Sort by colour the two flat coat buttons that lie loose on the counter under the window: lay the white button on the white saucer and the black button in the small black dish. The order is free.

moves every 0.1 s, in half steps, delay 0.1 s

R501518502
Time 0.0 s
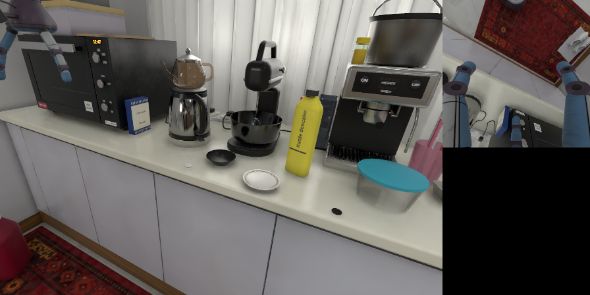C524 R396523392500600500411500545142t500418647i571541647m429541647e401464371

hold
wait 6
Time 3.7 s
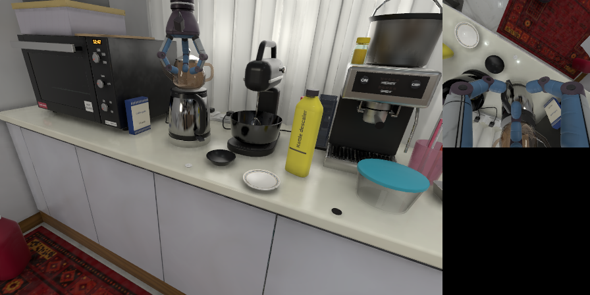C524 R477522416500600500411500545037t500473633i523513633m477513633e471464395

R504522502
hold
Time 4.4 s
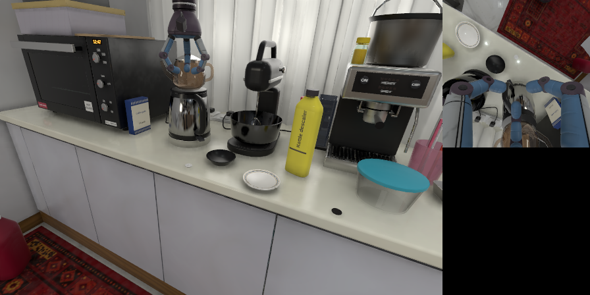C524 R478522416500600500411500545037t500474633i523513633m477513633e472464395

R502558503e489534478
R501568502e489544478
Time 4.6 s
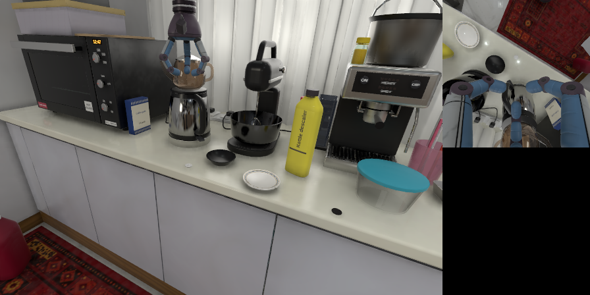C524 R478524416500600500411500545037t500474633i523513633m477513633e472466395

R501576502e489550478
R501586502e489554478
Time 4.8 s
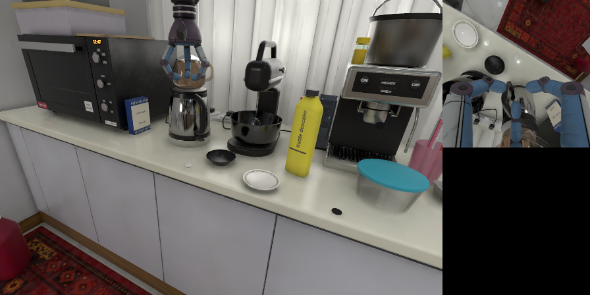C524 R478528416500600500411500545037t500474633i523513633m477513633e472469395

R501590502e489554478
R501590502e489554478
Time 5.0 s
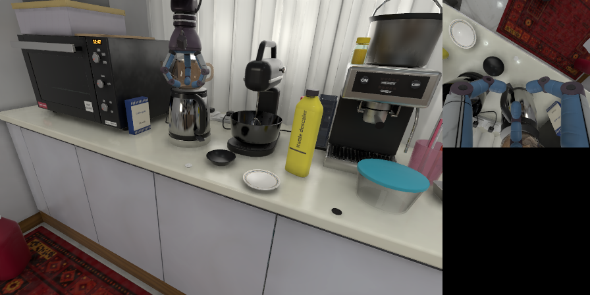C524 R478533416500600500411500545037t500474633i523513633m477513633e472474395

R501592502e489554478
R501590502e489554478
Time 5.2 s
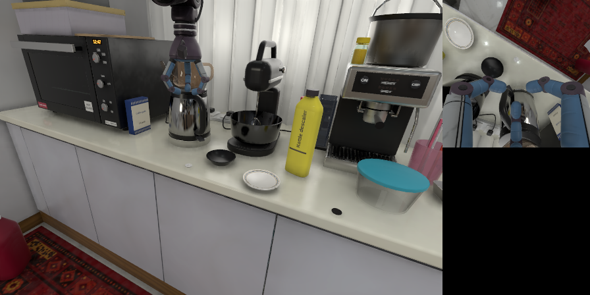C524 R478538416500600500411500545037t500474633i523513633m477513633e472479395

R501590502e489554478
R501592502e491554480
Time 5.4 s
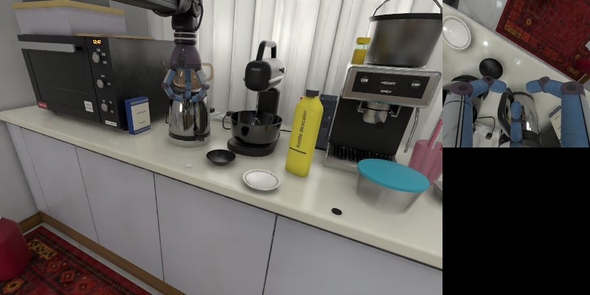C524 R478543416500600500411500545037t500474633i523513633m477513633e472484395

R500592503e489554481
R500592503e489554481
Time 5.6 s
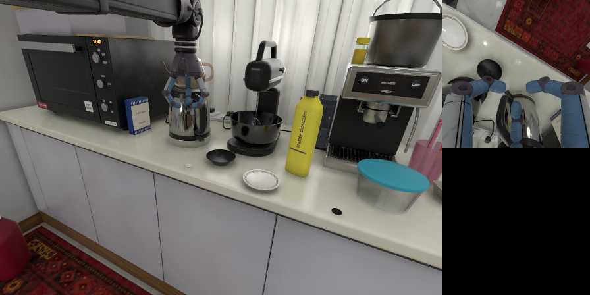C524 R478548416500600500411500545037t500474633i523513633m477513633e472489395

R501592502e489554481
R501592502e491554480
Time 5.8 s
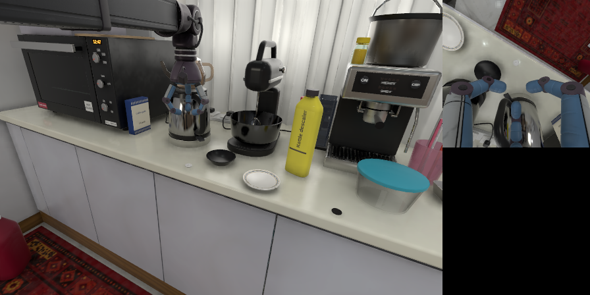C524 R478553416500600500411500545037t500474633i523513633m477513633e472494395

R501592502e491554480
R501592502e491554480
